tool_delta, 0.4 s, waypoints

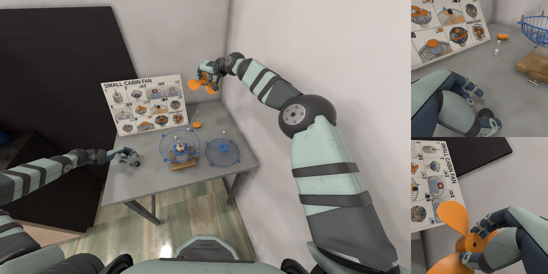R -7 296 612, -15 86 48, -73 -42 53, 28, tips 13 17 104, 20 57 105, 5 59 105, -9 36 47. L -351 577 360, 73 66 -18, -18 -7 -98, 27, tips 12 -12 105, 13 -67 105, 5 -36 62, -8 -34 55. Base. Camera 621, 0 75 66, 100 0 0

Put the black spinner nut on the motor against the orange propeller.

R650458519540529488485t501513497i499493498m501495499r500500500 L501501499500500500500t500500500m500500500r500500500 B500500500
